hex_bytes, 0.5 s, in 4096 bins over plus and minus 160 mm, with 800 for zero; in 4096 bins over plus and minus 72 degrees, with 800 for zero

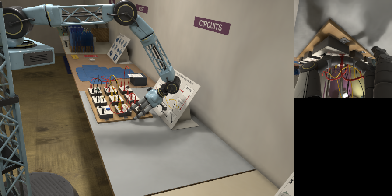R 8 654 1368, -63 72 28, -41 0 -91, 4, tips 0 -18 159, 30 94 177, 0 10 162, -30 94 177. Base. Camera 712, 3 39 92, 100 -8 0

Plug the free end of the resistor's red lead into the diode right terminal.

7FF7F97F8800800800E398007D17FF8008C87988008547F88008C8799800800800
